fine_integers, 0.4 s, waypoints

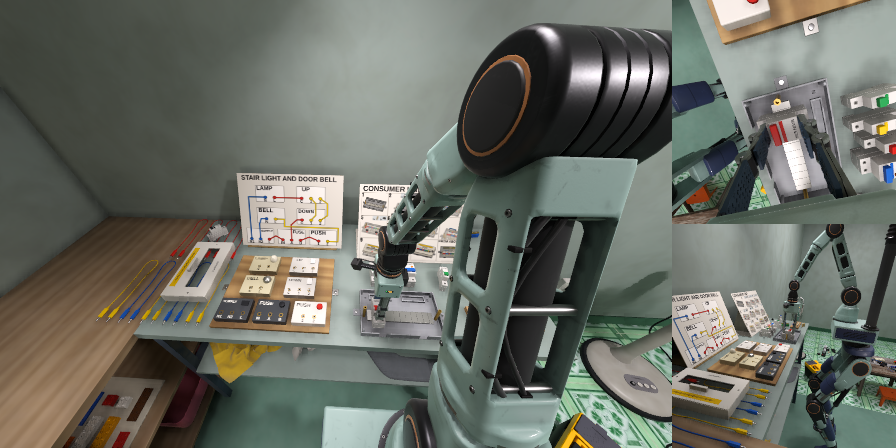R 365 26 72, 1 1 -100, 100 -1 1, 44. Base. Camera 5 139 696, 76 4 -65, 5 -100 0
36455,2620,7160,22252,22137,274,4411,0,0,0

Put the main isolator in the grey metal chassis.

36486,2631,6026,22295,22033,341,3249,-25,-7,-1
